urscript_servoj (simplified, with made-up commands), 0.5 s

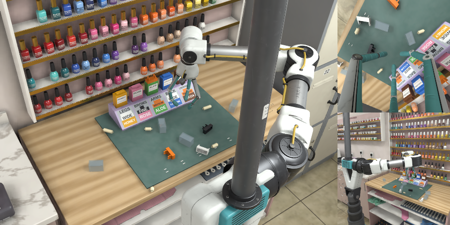R joints 109 59 -101 109 96 -87 43, 582 -311 125, 2 1 -100, 99 12 2, 44, tips 0 -29 199, 25 14 199, -24 14 200. Torso joints 290. Base. Camera -329 477 1192, 58 -45 -68, -59 -81 4
servoj([1.8964, 1.0286, -1.7646, 1.9044, 1.6785, -1.5225, 0.7425])
rq_move(191)
set_thumb([0.000, -0.029, 0.199])
set_index([0.025, 0.014, 0.199])
set_middle([-0.024, 0.014, 0.200])
set_torso([0.290])
set_base([0.000, 0.000, 0.0000])

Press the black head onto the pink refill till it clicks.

servoj([1.8433, 1.2308, -1.8380, 2.0617, 1.5747, -1.4546, 0.6440])
set_middle([-0.025, 0.014, 0.199])
